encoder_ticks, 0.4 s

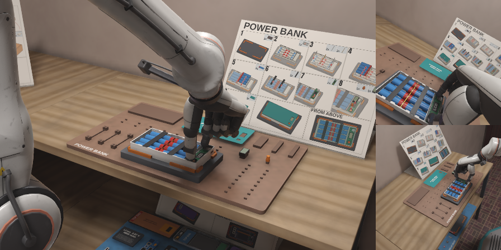R joints 25 -5 133 43 26 -61, 537 -110 62, 7 15 -99, 99 -16 4, 28, tips 21 34 177, 22 102 178, 9 63 95, -14 59 84, -31 57 76. Torso joints 386. Camera -298 -366 527, 86 29 -43, 34 -94 4
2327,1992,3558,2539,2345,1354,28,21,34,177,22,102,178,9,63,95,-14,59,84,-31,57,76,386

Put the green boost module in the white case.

2326,1991,3558,2535,2344,1362,30,21,31,177,22,101,178,9,62,105,-14,59,91,-30,57,82,386
